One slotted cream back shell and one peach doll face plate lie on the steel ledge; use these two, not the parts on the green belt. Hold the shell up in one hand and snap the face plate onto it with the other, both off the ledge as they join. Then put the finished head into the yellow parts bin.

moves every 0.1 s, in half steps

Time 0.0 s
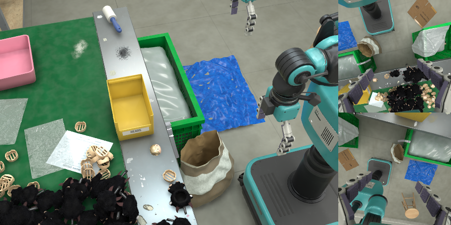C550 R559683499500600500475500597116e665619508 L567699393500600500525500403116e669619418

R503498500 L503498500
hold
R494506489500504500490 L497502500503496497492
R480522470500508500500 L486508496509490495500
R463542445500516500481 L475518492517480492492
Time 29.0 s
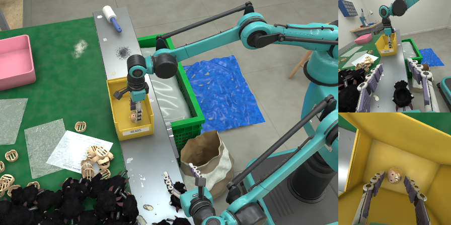C550 R462776479490599499465498594058e571687495 L504746391467534588594499535072e606677380

R504480502
R507452502
R510414502
R514384504
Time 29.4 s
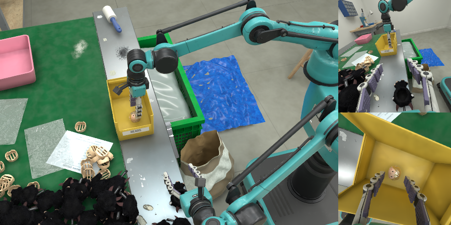C550 R462768479490599499465498594058e572682495 L504746390467534588594499535072e606677380

R515366503
R518364503
R515376503
R513396503 L501498502
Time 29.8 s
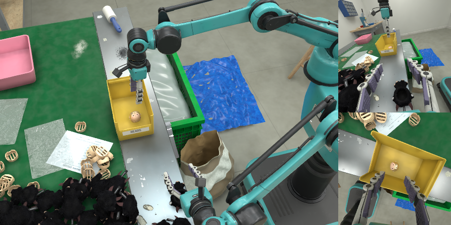C550 R465748479490599499465498594058e577670496 L504746390467534588594499535072e606677380

R510426502
R506458501
hold
R503492500
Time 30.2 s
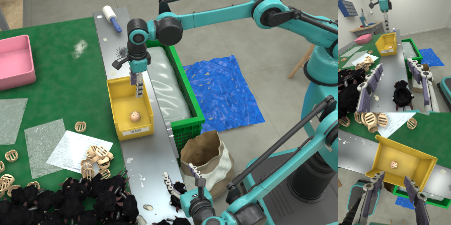C550 R466739480490599499465498594058e578666496 L504746391467534588594499535072e606677380

hold
hold
hold
hold
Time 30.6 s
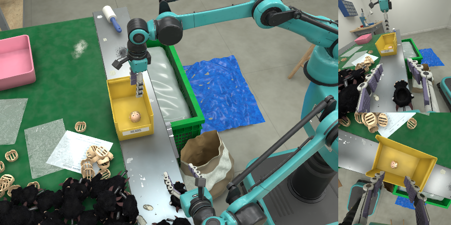C550 R466739480490599499465498594058e579666496 L504746391467534588594499535072e606677380

hold
hold
hold
hold
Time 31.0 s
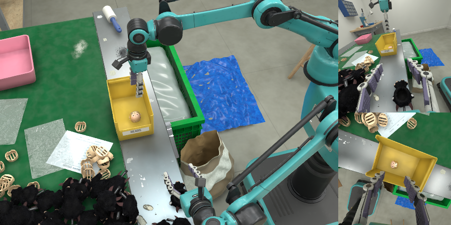C550 R466739480490599499465498594058e579666496 L504746391467534588594499535072e606677380

hold
hold
hold
hold
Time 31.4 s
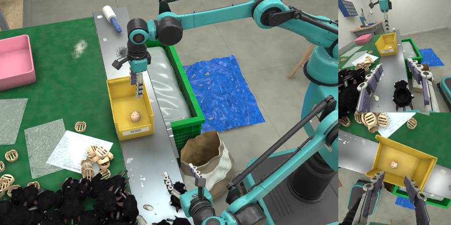C550 R466739480490599499465498594058e579666496 L504746391467534588594499535072e606677380

hold
hold
hold
hold
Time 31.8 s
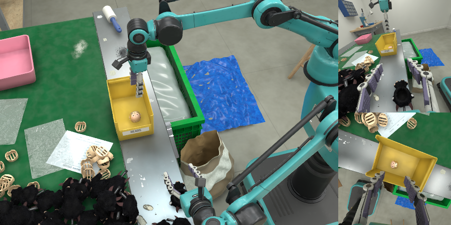C550 R466739480490599499465498594058e579666496 L504746391467534588594499535072e606677380

done
